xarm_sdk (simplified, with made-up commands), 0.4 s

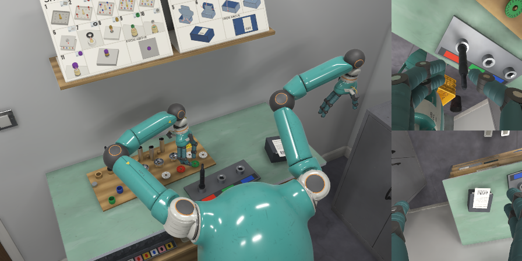R 341 -491 405, 0 0 -100, 0 100 0, 126, tips 0 -75 146, 12 74 147, -12 74 147. L 426 109 202, -21 -17 -96, 69 -72 -2, 30, tips 0 24 145, 12 -23 146, -12 -23 146. Base. Camera -671 374 1376, 72 -19 -67, -26 -96 -1
right.set_servo_cartesian([341.0, -490.7, 405.3, -179.9, 0.2, 180.0])
right.set_gripper_position(850)
right.move_thumb(0.0, -74.9, 145.6)
right.move_index(11.5, 73.6, 146.7)
right.move_middle(-11.5, 73.6, 146.7)
left.set_servo_cartesian([425.5, 109.1, 201.7, -178.6, 15.6, 44.1])
left.set_gripper_position(204)
left.move_thumb(0.0, 24.4, 145.3)
left.move_index(11.5, -22.6, 146.2)
left.move_middle(-11.5, -23.3, 146.4)
base.move(0.0, 0.0, 0.0)

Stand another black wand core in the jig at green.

right.set_servo_cartesian([341.2, -490.4, 405.2, -179.9, 0.2, 180.0])
left.set_servo_cartesian([474.7, 195.9, 227.7, -178.8, 17.5, 70.6])
left.set_gripper_position(209)
left.move_thumb(0.0, 24.7, 145.3)
left.move_index(11.5, -23.3, 146.1)
left.move_middle(-11.5, -24.3, 146.5)
